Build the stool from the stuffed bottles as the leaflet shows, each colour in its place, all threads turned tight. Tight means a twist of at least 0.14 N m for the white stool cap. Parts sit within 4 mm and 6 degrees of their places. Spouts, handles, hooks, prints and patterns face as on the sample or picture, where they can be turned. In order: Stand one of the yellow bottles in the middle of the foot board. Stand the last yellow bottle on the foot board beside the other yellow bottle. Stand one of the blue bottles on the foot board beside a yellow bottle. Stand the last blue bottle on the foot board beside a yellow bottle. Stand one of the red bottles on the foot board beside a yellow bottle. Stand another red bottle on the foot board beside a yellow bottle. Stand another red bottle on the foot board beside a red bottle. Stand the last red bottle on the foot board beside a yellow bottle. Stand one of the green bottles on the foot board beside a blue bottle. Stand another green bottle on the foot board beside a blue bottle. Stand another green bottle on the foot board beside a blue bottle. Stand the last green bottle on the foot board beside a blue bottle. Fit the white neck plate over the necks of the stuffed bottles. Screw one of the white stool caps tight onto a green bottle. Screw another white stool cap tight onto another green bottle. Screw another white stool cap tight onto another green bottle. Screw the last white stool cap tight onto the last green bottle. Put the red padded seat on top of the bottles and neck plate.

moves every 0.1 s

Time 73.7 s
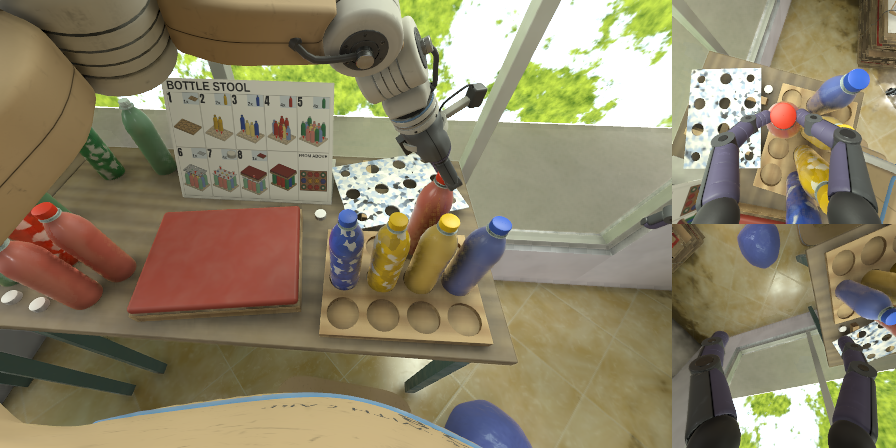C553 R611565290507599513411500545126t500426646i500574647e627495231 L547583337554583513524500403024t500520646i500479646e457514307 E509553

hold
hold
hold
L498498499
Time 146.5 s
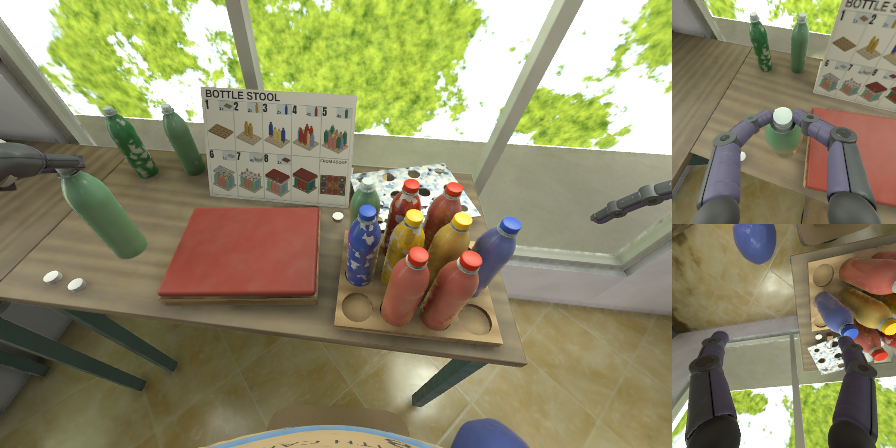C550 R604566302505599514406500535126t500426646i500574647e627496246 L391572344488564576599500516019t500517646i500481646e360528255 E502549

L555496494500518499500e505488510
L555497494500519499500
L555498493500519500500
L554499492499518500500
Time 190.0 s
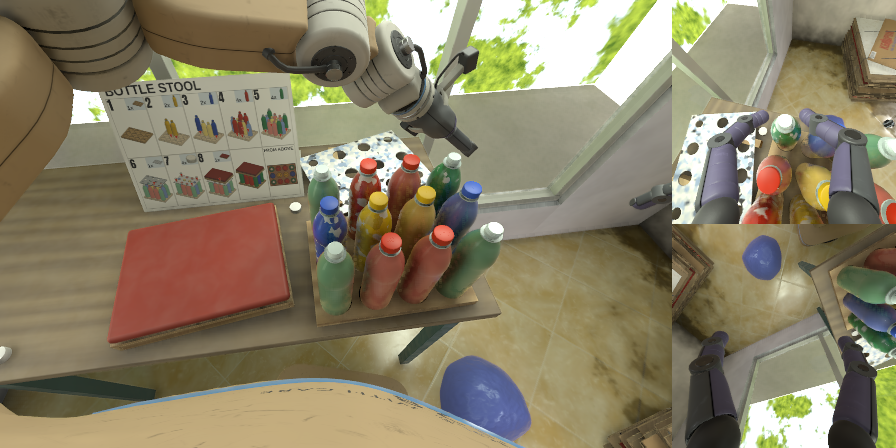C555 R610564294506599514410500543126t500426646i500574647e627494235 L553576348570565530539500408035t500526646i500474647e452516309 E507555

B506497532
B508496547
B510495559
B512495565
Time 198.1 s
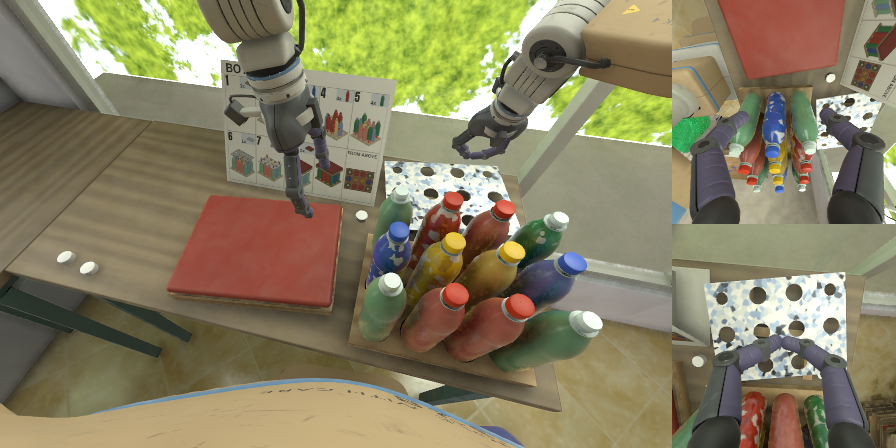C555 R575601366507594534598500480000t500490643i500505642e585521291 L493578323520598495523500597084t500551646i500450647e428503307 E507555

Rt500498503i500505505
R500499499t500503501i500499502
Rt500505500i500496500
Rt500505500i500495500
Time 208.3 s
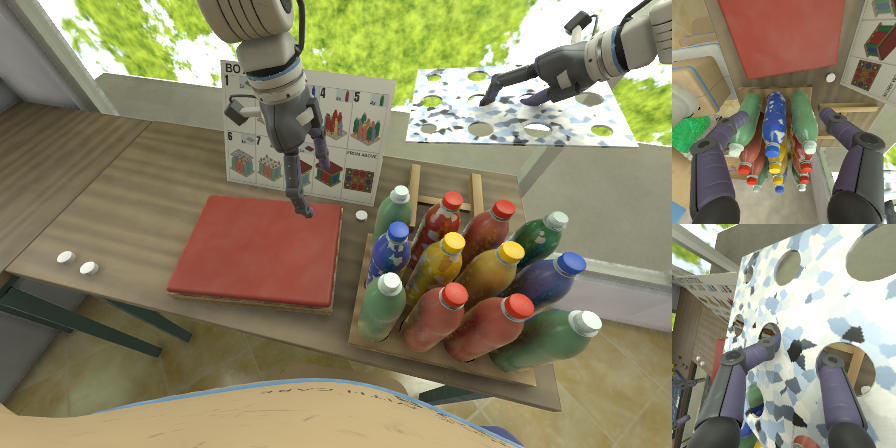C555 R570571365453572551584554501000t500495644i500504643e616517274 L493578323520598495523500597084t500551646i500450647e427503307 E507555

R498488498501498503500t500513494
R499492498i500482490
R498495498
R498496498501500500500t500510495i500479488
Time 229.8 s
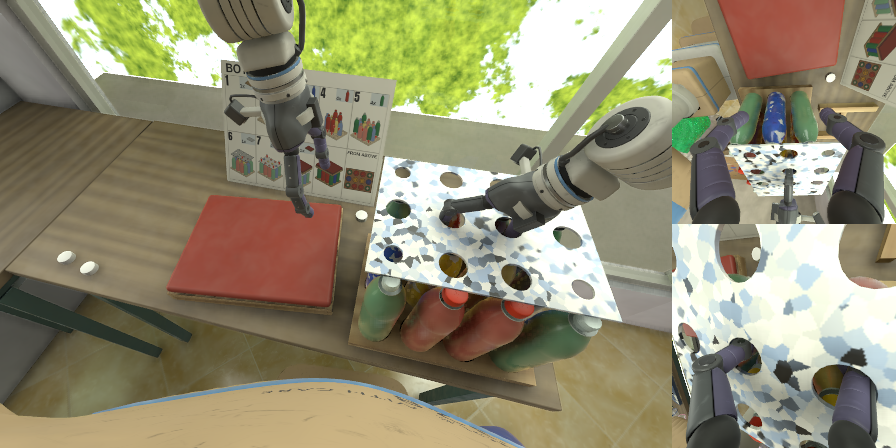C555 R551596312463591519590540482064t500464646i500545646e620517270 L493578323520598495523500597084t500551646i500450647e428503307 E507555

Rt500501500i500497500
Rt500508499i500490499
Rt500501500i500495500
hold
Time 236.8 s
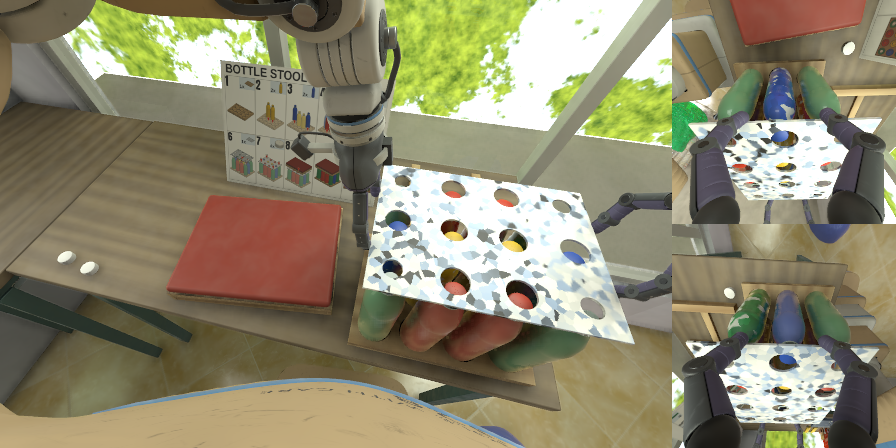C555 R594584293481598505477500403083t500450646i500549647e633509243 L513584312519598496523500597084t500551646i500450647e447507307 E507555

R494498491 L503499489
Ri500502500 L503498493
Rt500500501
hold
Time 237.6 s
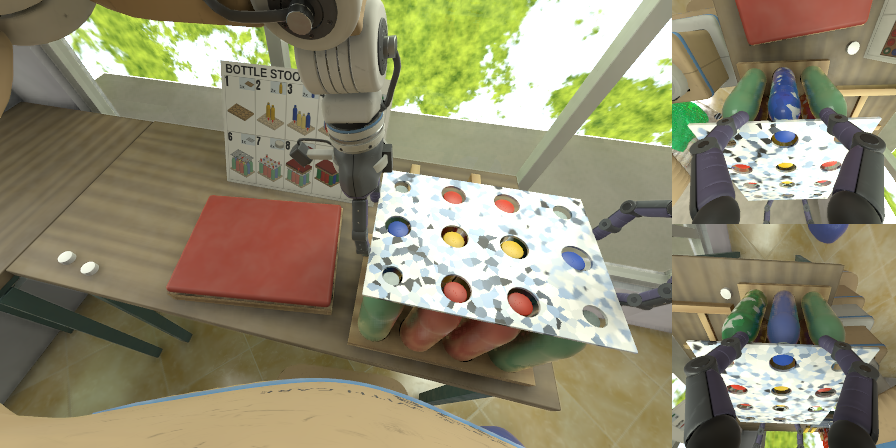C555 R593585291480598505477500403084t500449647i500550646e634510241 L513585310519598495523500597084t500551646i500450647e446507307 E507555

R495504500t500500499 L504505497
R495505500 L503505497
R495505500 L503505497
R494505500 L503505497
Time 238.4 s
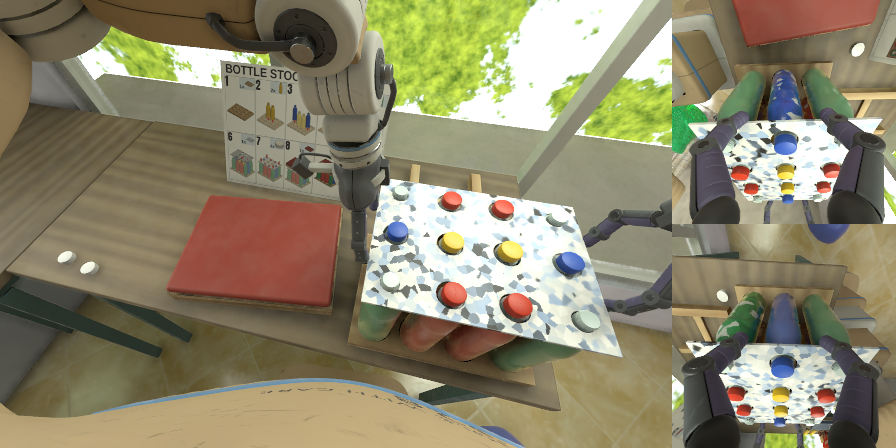C555 R593590291480598505477500403084t500450646i500550646e634512242 L513590310519598495523500597084t500551646i500450647e447510308 E507555

Ri500501501 Li500501500
hold
R496498500t500499501 L503498498
R501498499 L499498499
R508499500500501500500t500505501i500496500 L494497500500500498500t500494500i500507500
R519502508499506499500t500512500i500490500 L489488502500498497500t500488500i500512500
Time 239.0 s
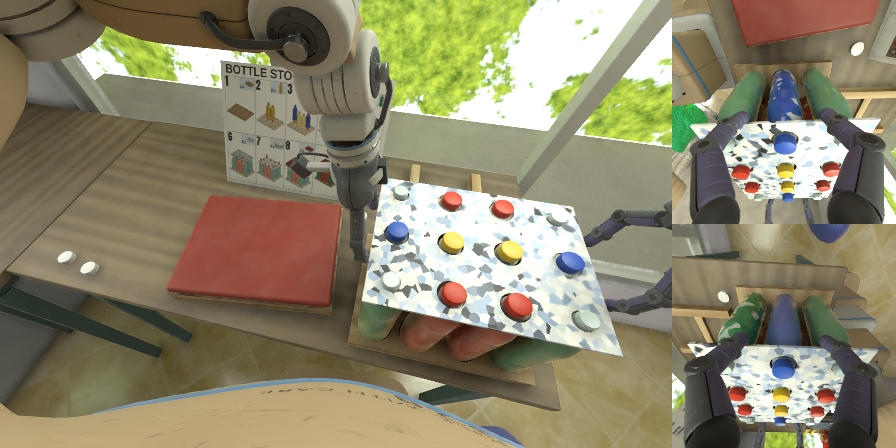C555 R595590292480598505476500403083t500450647i500550647e635513241 L512589311520598495523500597081t500549646i500452647e445510309 E507555

R528506519497511497500i500489499 L489479505500497495500i500512500
R529509531496517496500t500507499i500489499 L502475507500496492500t500493500i500512500
R527512539496521495500t500505500i500488500 L518475507500494489500t500492500i500512500
R523517541496522494500t500502500i500496500 L532484506500493488500t500489500i500512500
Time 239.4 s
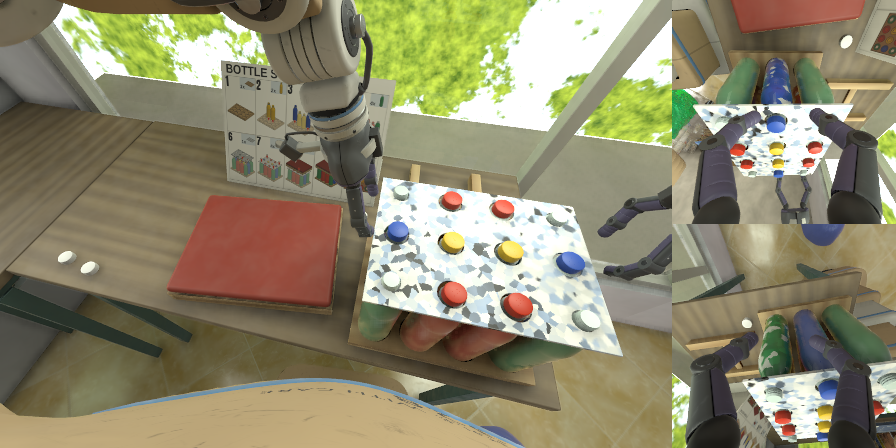C555 R608594304485599503454496411058t500462646i500536646e631512251 L515580314532595497516498599054t500537646i500467647e438508309 E507555

R519521541497522494500t500510499i500486498e475502543 L541492506499493488500t500488500i500511500
R513525541498522494500t500505500i500496500e473510544 L545497506499494488500t500493500i500505500
R506527538499522493500t500505500e474522542 L545499505500494488500t500495500i500504500
R498530533499522493500t500506499i500493499 L545500505500494488500t500497499i500504499
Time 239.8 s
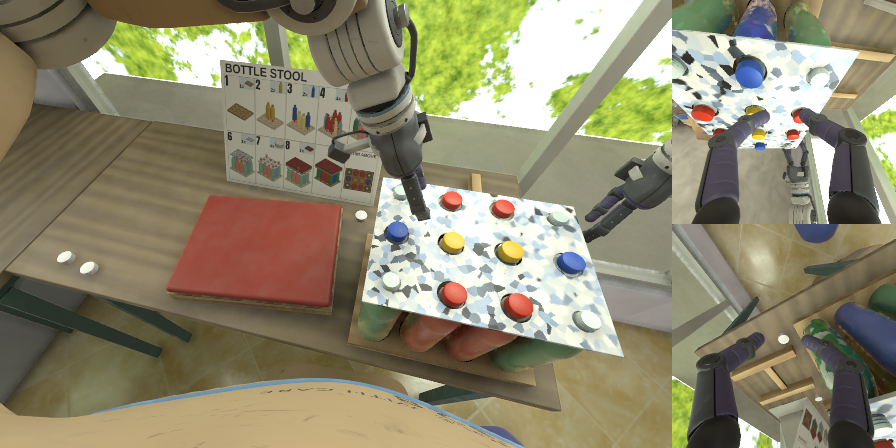C555 R615605322494600501427496431043t500469646i500529646e621517269 L535578316548588500506497600033t500526646i500476647e447513309 E507555

R493531528499521494500t500501500i500501500 L543502505499494488500t500494498i500510497
R487529521500513496500 L538506504499494489500t500499500i500500501
R481528515501505498500i500504501 L533508503499495490500i500497501
R478525508 L523507502499497492500
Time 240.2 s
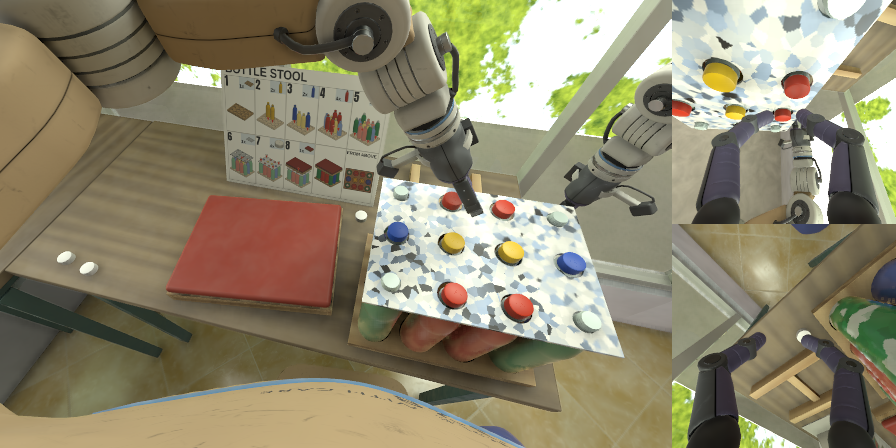C555 R610619332500600499415500447042t500470646i500529646e610527281 L553580318561580502497500600027t500523646i500479646e456520308 E507555

R476522504 L513504501500498495500
R473522502 L505502499
R474521501
R480515500 L499499499
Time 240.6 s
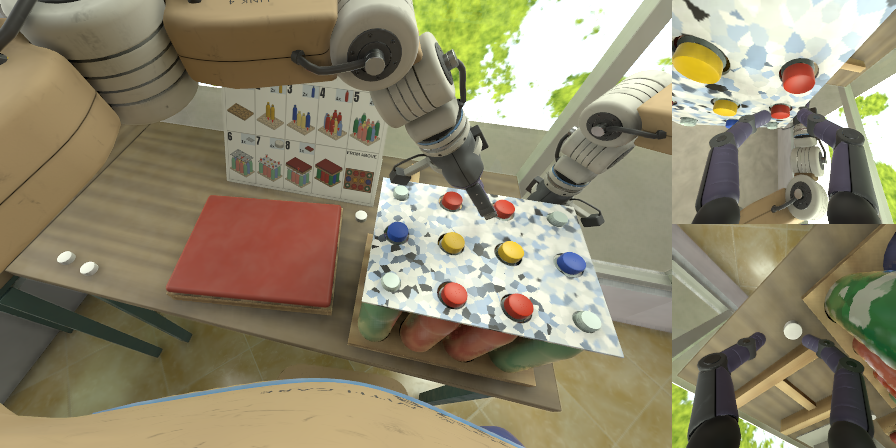C555 R600630334500600500415500448043t500470646i500529647e605534285 L557582319564577503496500600030t500523646i500477647e457523308 E507555

R487510500
R493504499
hold
hold
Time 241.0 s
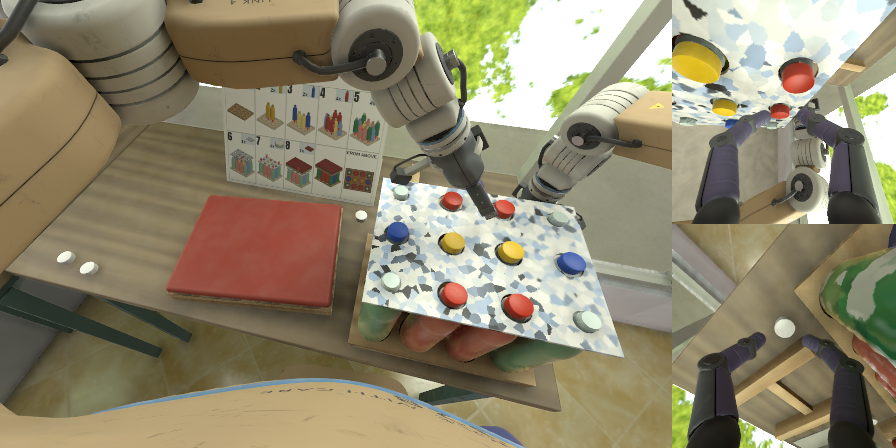C555 R596633334500600500415500448043t500470646i500529647e603536286 L557582319564577503496500600030t500523646i500477647e458523308 E507555

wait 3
R499498498
hold
hold
R499503498
R499509498
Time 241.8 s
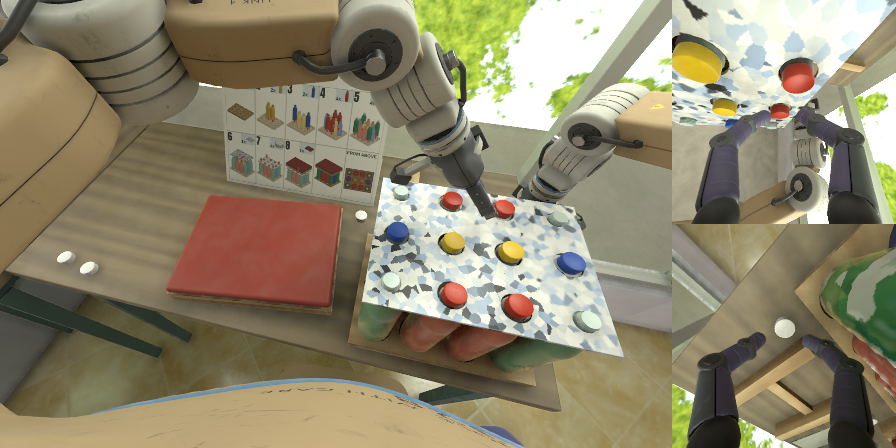C555 R596633334500600500415500448043t500470646i500529647e603536286 L557582319564577503496500600030t500523646i500477647e458523308 E507555

R499513499 L498499499
R499515499t500505500i500495500
R499514498
R499509498t500505500i500495500 L498498498
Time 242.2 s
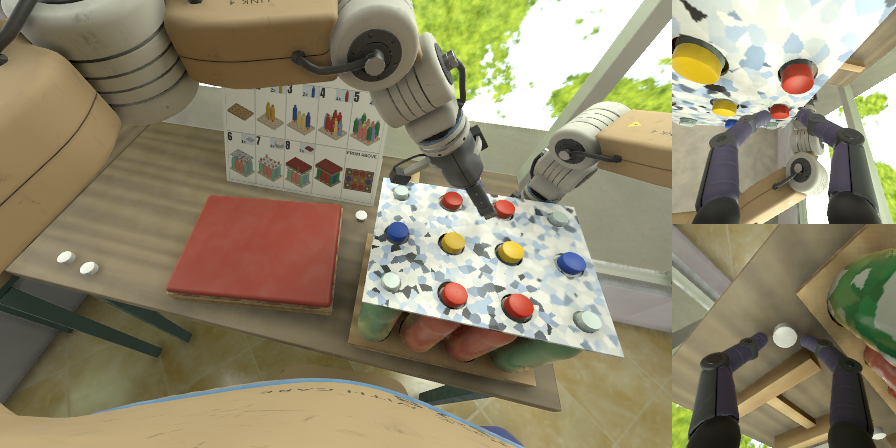C555 R596640334500600500415500447036t500474646i500526647e601541287 L557582319564577503496500600030t500523646i500477647e457523308 E507555

R499504498t500505500i500495500
Rt500505500i500495500
Rt500505500i500495500
Rt500501500i500499500
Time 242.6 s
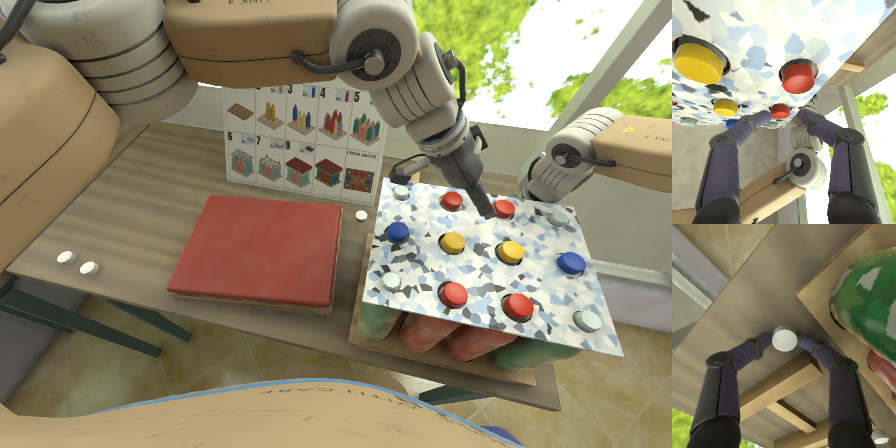C555 R596642334500600500415500447027t500479646i500523647e601542287 L557582319564577503496500600030t500523646i500477647e457523308 E507555

Rt500507497i500489496
Rt500514494i500478491
Rt500519492i500471487
Ri500472488
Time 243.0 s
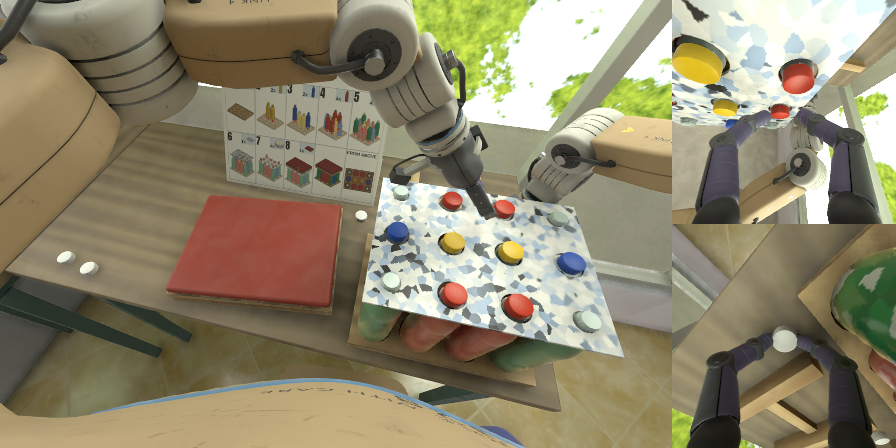C555 R597642334500600500415500447024t500480645i500521646e601542287 L557582319564577503496500600030t500523646i500477647e457523308 E507555

hold
Ri500473489
R499497498
R499491498
R500484498
R504474498500494500500
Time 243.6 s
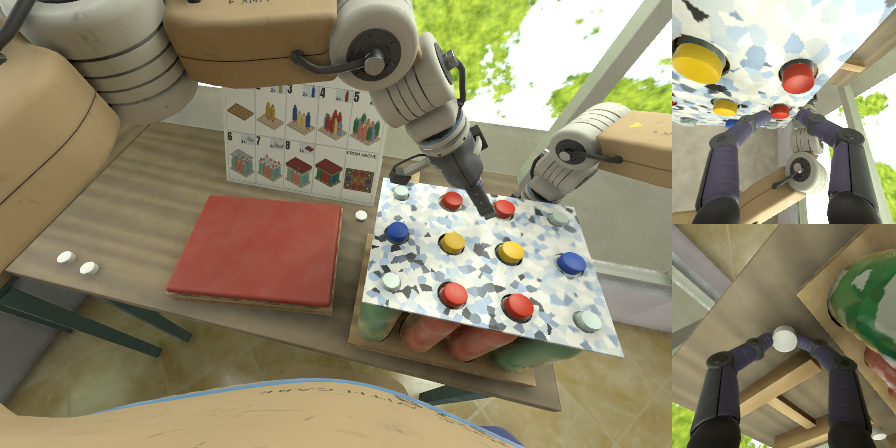C555 R597639334500600500415500447024t500480645i500521646e602540286 L557582319564577503496500600030t500523646i500477647e457523308 E507555

R510466498499486500500
R520461497499471500500
R529458496500457500500e513476492
R528456495500450500500e511478491
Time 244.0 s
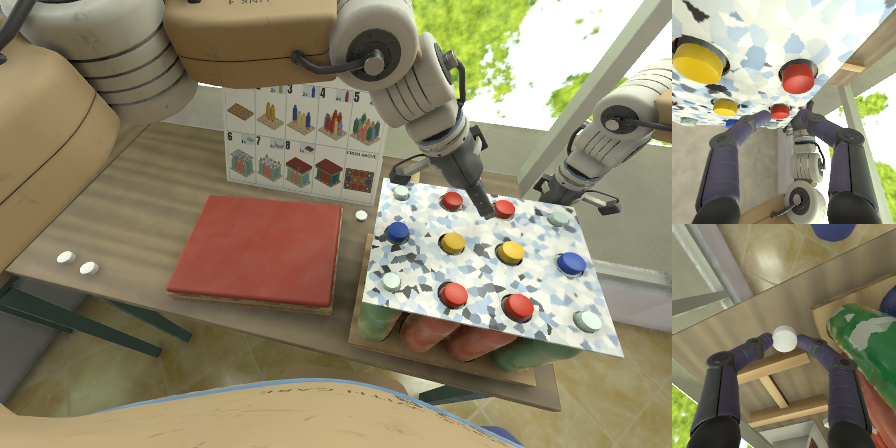C555 R606623334500600500444500417024t500480645i500521646e608529283 L557582319564577503496500600030t500523646i500477647e457523308 E507555

R521454494499449500500e505476493
R510450493499449499500
R501446492500449499500
R496445491500449500500
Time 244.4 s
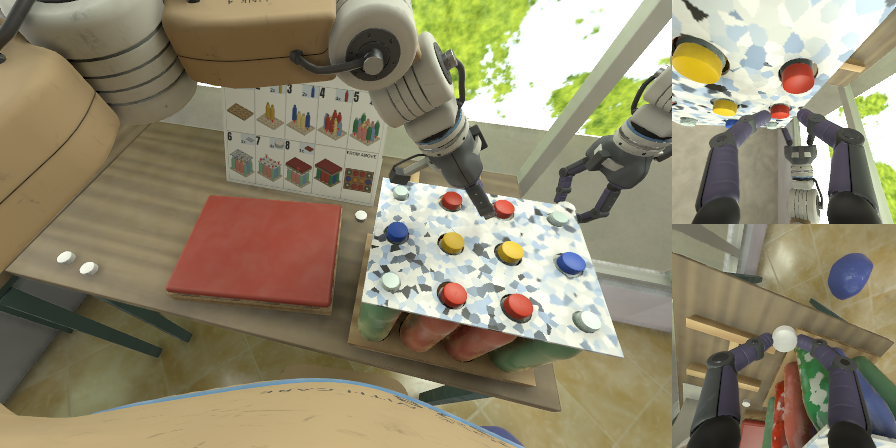C555 R611601331500600501518501402024t500480645i500521646e610515278 L556582319564577503496500600030t500523646i500477647e457523308 E507555

R493446490499449500500
R488451488499448500500
R483459485499448500500
R475474480499450500500
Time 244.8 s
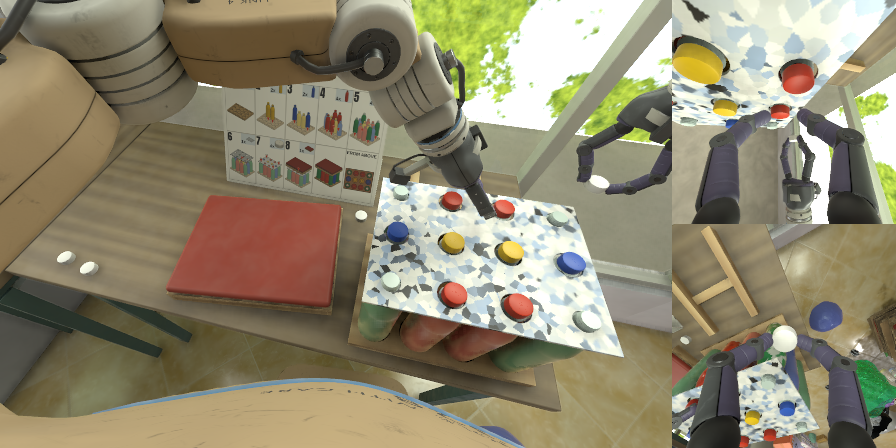C555 R607581327500600500582500443024t500480645i500520646e607499271 L557582319564577503496500600030t500523646i500477647e457523308 E507555

R468487475500451500500e503486487
R464497472500452500500
R465503473499458500500
R472504480499470500500
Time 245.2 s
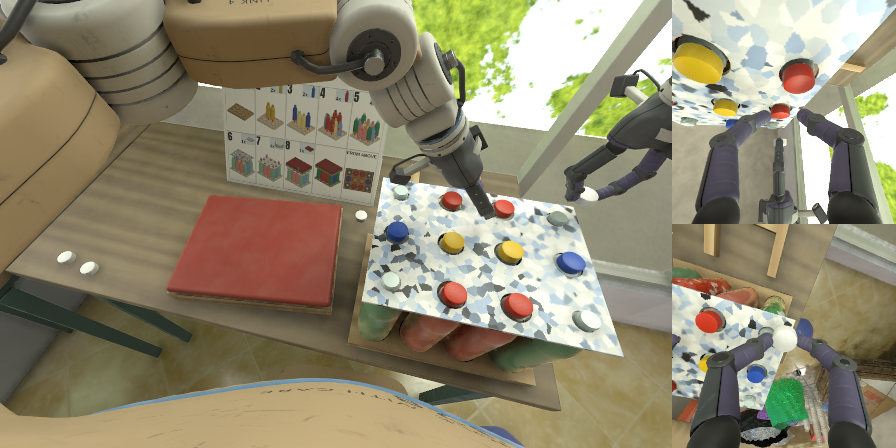C555 R594578317501600501600499503024t500480645i500520646e609493265 L557582319564577503496500600030t500523646i500477647e457523308 E507555

R481502488500481501500
R490501494500491501500
hold
hold
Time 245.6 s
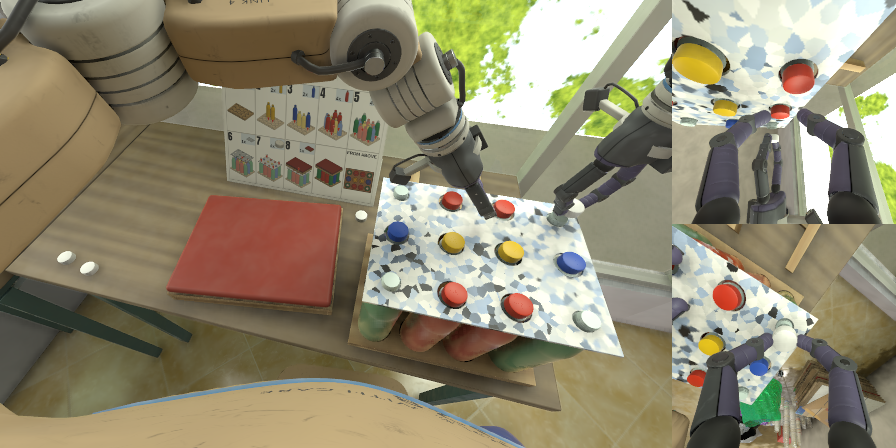C555 R588580313500600500596500527024t500480645i500520646e610493264 L557582319564577503496500600030t500523646i500477647e457523308 E507555

hold
R499498498500500500500
R499498498500499500500 L498499499
R499500499500493500500 L498504499
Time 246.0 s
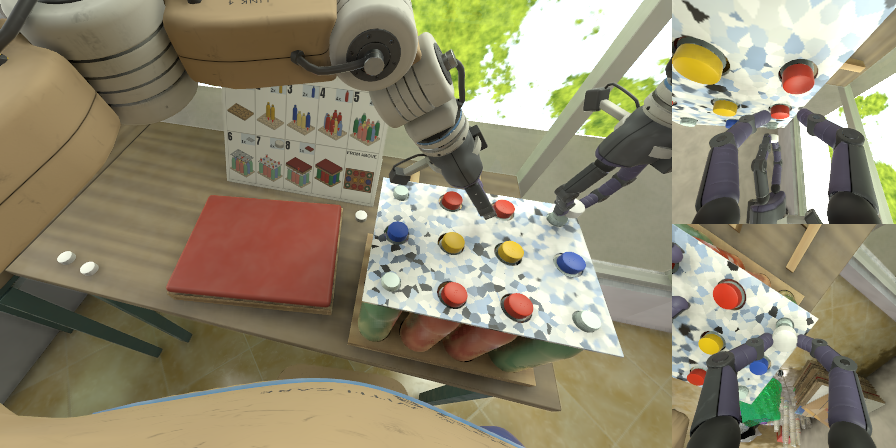C555 R588580313500600500596500529024t500480645i500520646e610493264 L557582319564577503496500600030t500523646i500477647e457523308 E507555

R498502499500486500500e502507505 L499509498
R498505499500477500500 L499510498
R499506499500473500500 L498509498
R499506499500481500500 L498507499
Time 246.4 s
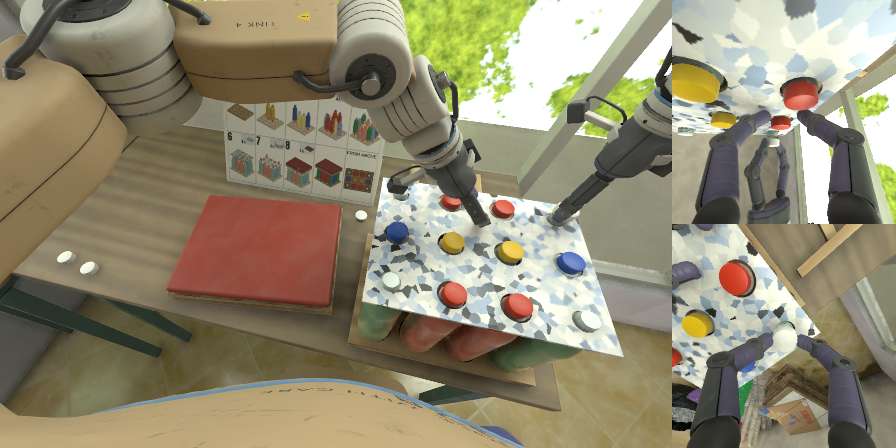C555 R588583313500600500581500559024t500480645i500520646e610495265 L557587319564577503496500600030t500523646i500477646e457526308 E507555

R499506499500491500500 L498504499
R499506499 L497504499500500500500
R499505499
R499503499
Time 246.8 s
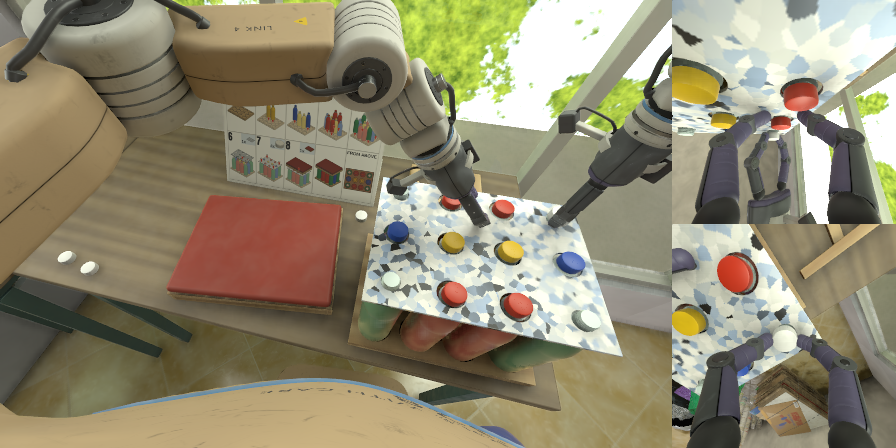C555 R588585313500600500578500562024t500481645i500521646e611496266 L557587319565576503496500600030t500524646i500477646e457527309 E507555

hold
L498504499t500500501
Li500500501
R499499499500503500500t500519492i500472488
R499499499500521500500t500520492i500471487 L498505499
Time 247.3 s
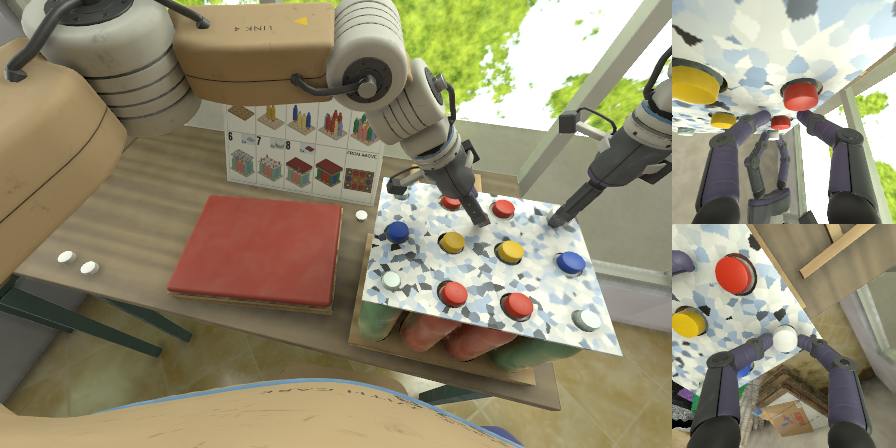C555 R588586313500600500582500558023t500481645i500521646e611496267 L557587319565576503496500600030t500523646i500477647e457527309 E507555

R499500499500541499500i500470487
R499500499500550499500 L498506499
R499499499500551500500 L498507498
R499500499500553500500
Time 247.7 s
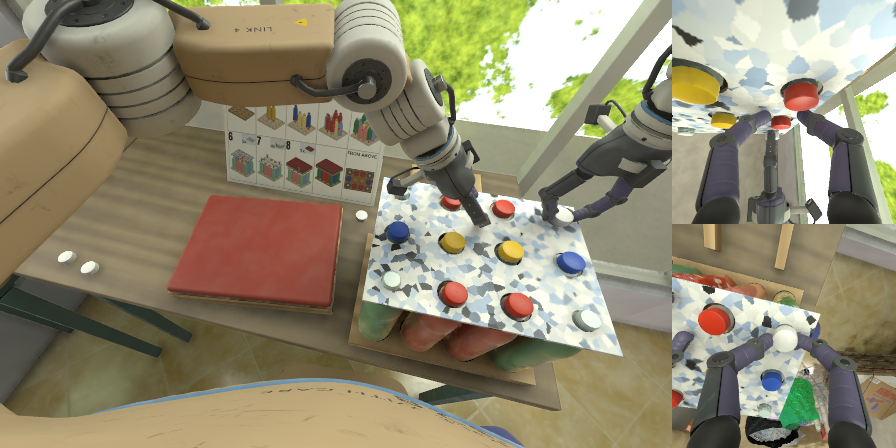C555 R588586313500600500599500486023t500481645i500521646e613499267 L557587319565576503496499600030t500524646i500477646e457527309 E507555

R499500500500551500500
R499499499500551500500e500504502
R499500499500552499500 L498507499e502499499
R499500499500551499500 Le503501499
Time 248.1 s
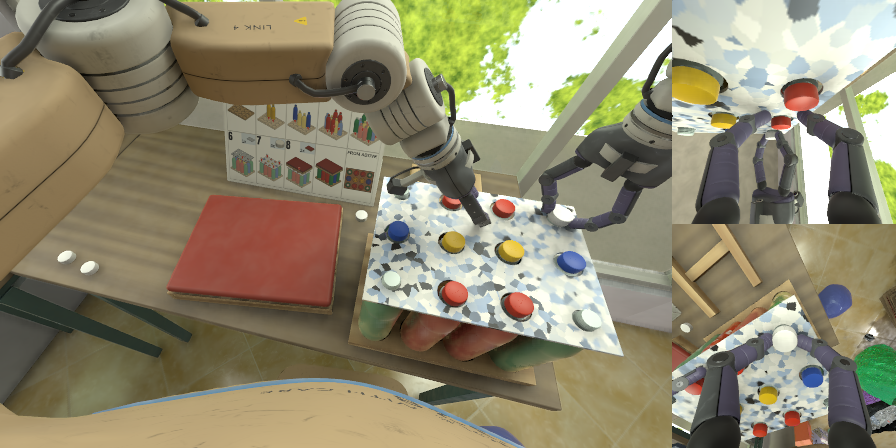C555 R588586314500600500560500420023t500481645i500521646e614501268 L557586319565576503496499600030t500524646i500477646e457526309 E507555

R500500499500550500500e499500501
R500500499500551500500
R499499498500552500500e499501502
R500500498500551500500e498498501
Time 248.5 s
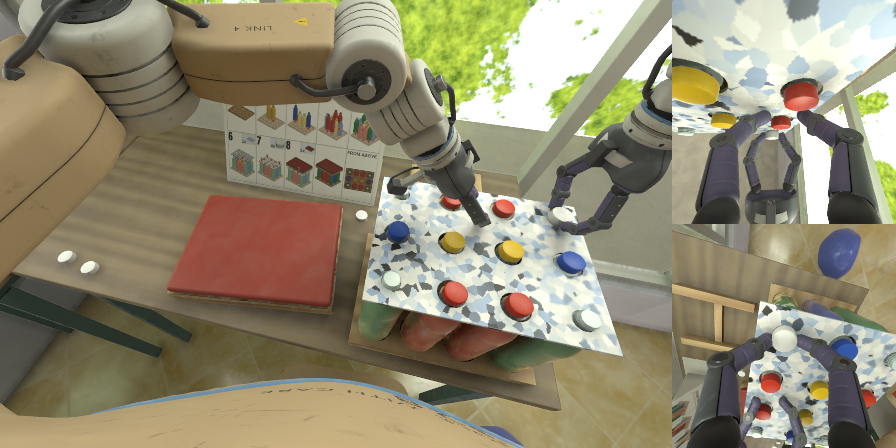C555 R588586313500600500486500401023t500480645i500520646e614502268 L557587319565576503496499600030t500523646i500477646e457527309 E507555

R500500498500551500500
R499499498500551500500
R499500499500551500500e497499502
R499500498500551500500
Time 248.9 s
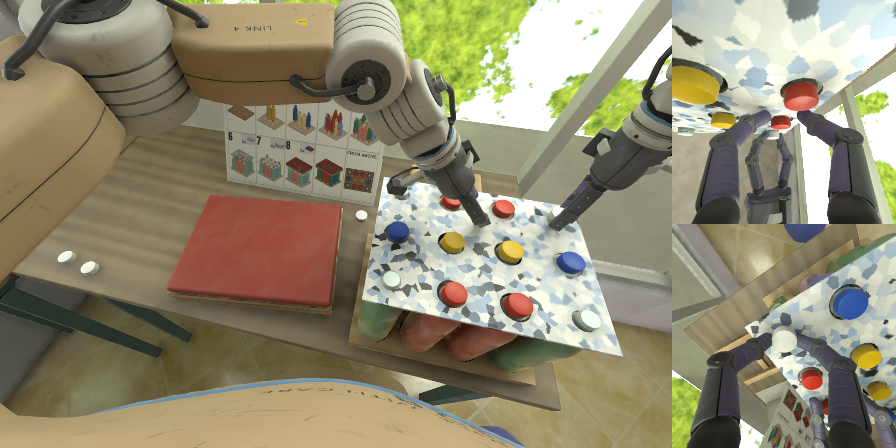C555 R588586314500600500421500439023t500480646i500520646e614502268 L557587319565576503496499600030t500523646i500477646e457527309 E507555

R499499498500552500500
R499500498499552500500e498500502
R499500498499551500500e496496501
R499500498500552500500 Lt500501500
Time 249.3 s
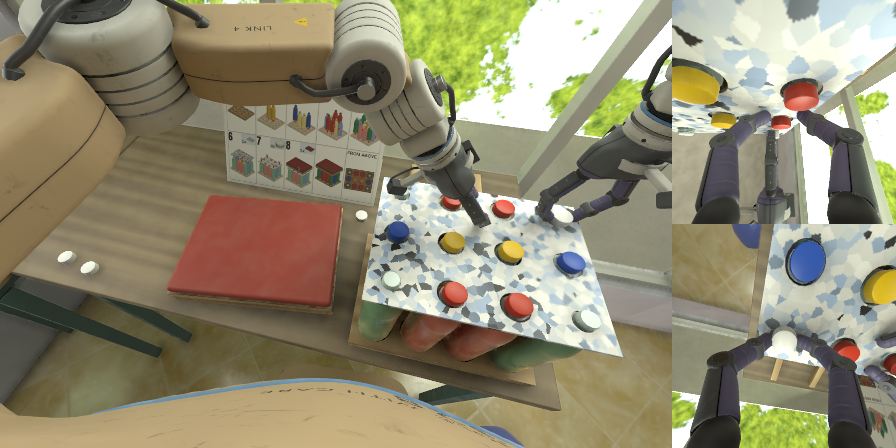C555 R589586313500600500401500512023t500480646i500520646e614501268 L557587319565576503496499600030t500523646i500477646e457527309 E507555

R499500498500551500500e500503502
R499500499500552500500e498499501
R498500499500552500500 Li500499501
R498500498500551500500e501504502
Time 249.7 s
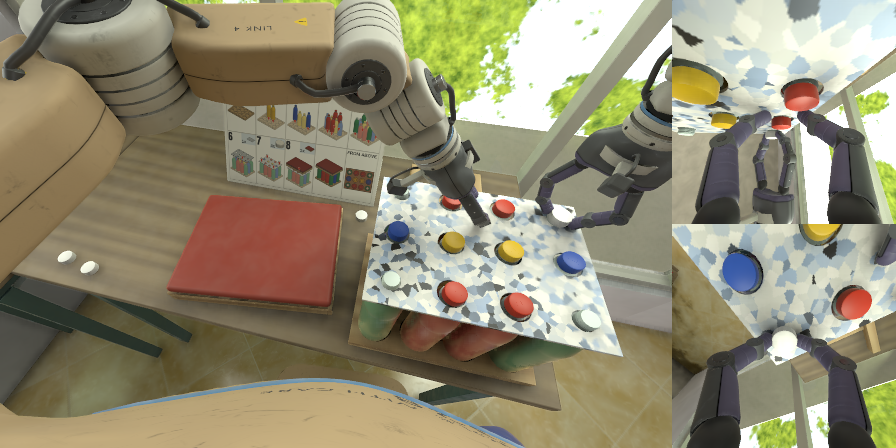C555 R588586313500600500438500579023t500480646i500520646e614502268 L557587319565576503496500600030t500524646i500477646e457527309 E507555

R498500498500552500500e498499501
R498500498500552500500
R498500499500552500500t500516493i500478491e500503502 Li500499502
R498500499500552500500t500505498i500492498
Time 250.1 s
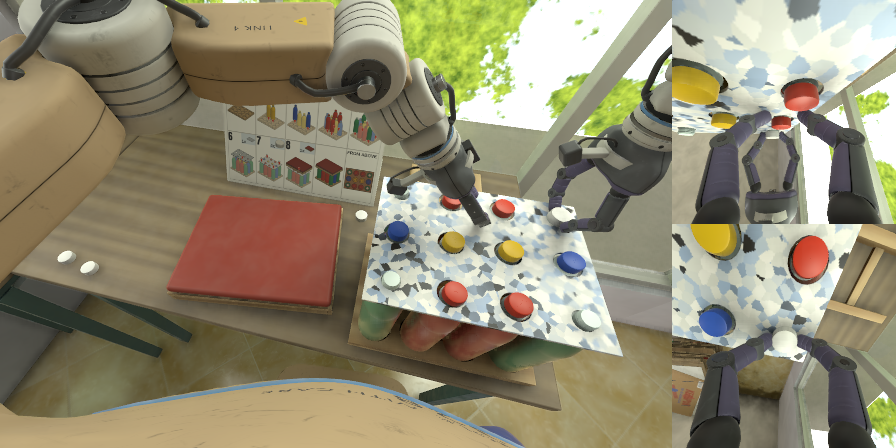C555 R588586313500600500512500599024t500480645i500521646e614502268 L557586319565576503496500600030t500524646i500478646e457527309 E507555

R498499499500548500500t500499500i500501500 Lt500500501
R498498499500530500500t500496500i500502500 Li500498502
R499497499500510500500t500495500i500504500 Lt500499500
Rt500492500i500506500
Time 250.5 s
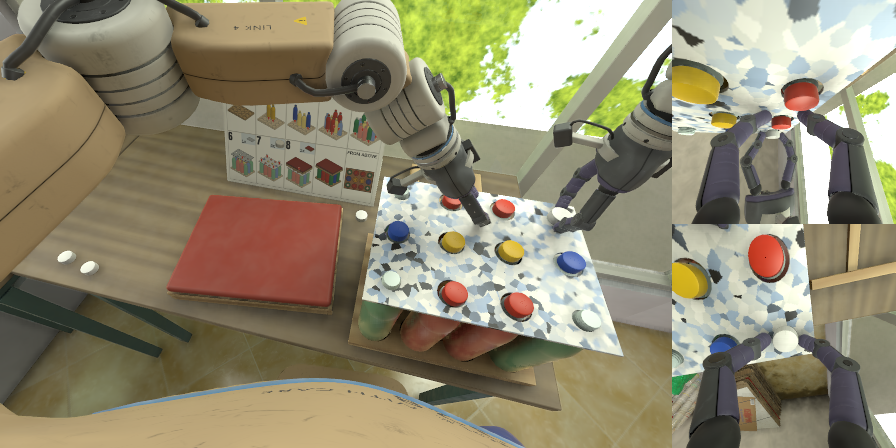C555 R588586313500600500547500588032t500476645i500525646e615504269 L557586319565576503496500600029t500524646i500478647e457526309 E507555

R499497499501498500500i500506500
R498498499500491500500i500503500 Lt500499500i500497501
R498498499500482500500e496495501
R499499499500467500500
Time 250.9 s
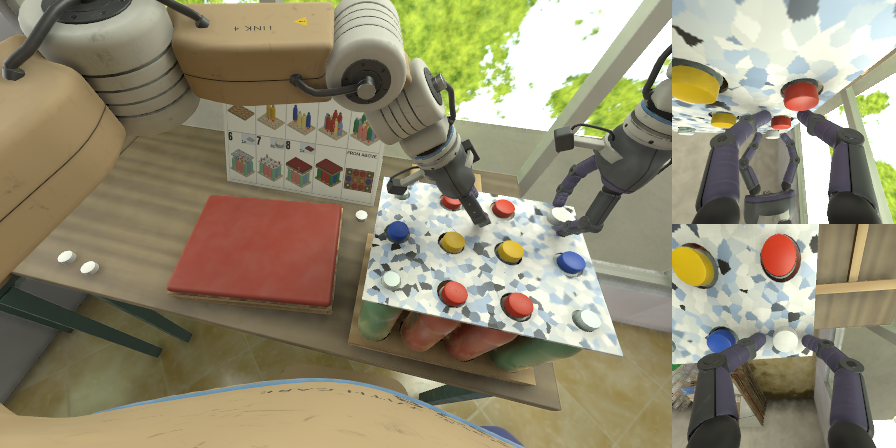C555 R588586313500600500528500596042t500471646i500529646e615503268 L557587319565576503496500600030t500524646i500477647e457527309 E507555

R499498499500455500500
R499498500500450500500
R499499499500449500500e496494499
R499499499500449500500
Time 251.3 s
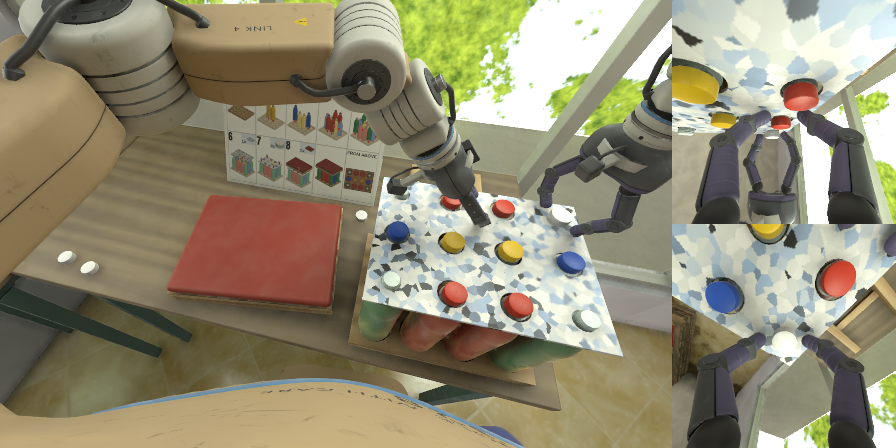C555 R588586313500600500455500589042t500471646i500529646e614501268 L557587319565576503496500600030t500524646i500477646e457527309 E507555

R499498499500449500500
R499499499500449500500e495494500
R499499499500450500500 Li500497501
R499498499500450500500
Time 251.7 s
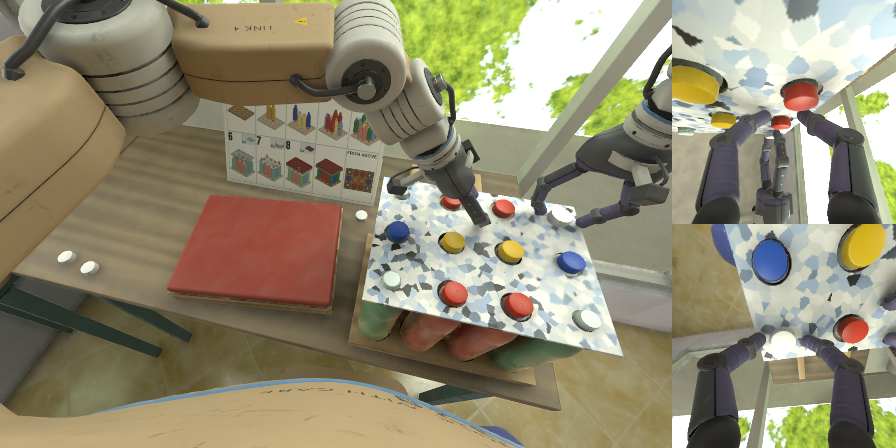C555 R588585313500600500405500532042t500471646i500529646e612498267 L557587319565576503496500600030t500523646i500477646e457527309 E507555

R499499499500448500500e499501501
R499499499500449500500
R499498499500448500500e500501502
R499498499501449500500
